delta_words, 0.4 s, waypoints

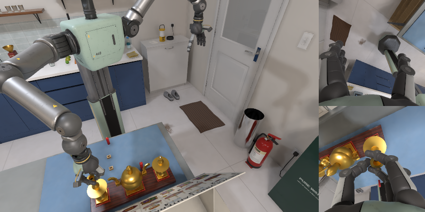R -304 677 358, 0 100 0, -100 0 -8, 24, tips 0 -10 142, 23 -6 141, 0 32 147, -23 -5 142. L 227 388 1106, 0 100 0, -68 0 -74, 126, tips 0 76 145, 23 -74 147, 0 -74 147, -23 -74 147. Base. Camera 906, -2 63 78, 100 3 0

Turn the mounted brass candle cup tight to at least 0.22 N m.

R left 4 up 1 near 9 cw 49 close 15t500522487i500502501m500467489r500500501 L right 0 B500500500
